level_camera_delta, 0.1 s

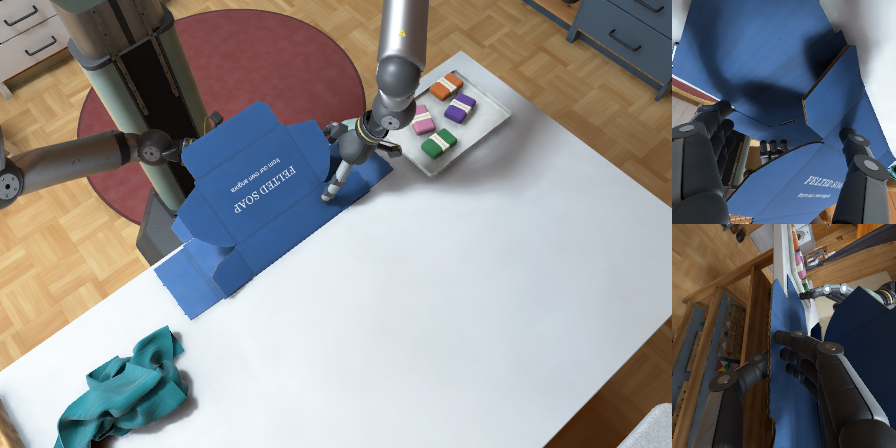R -192 1010 702, 97 26 0, 25 -93 -27, 0, tips 0 -14 144, 23 -2 142, 0 2 145, -23 8 147. L -53 978 670, -52 85 8, -10 3 -99, 124, tips 0 75 144, 23 -67 147, 0 -67 147, -23 -67 147. Base. Camera 1841, -4 88 48, 100 4 0

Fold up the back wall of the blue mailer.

R501501498501500500500t500513494i500499500m500493497r500487495 L494510511507503500483t500476506i500501500m500501500r500501500 B500500500
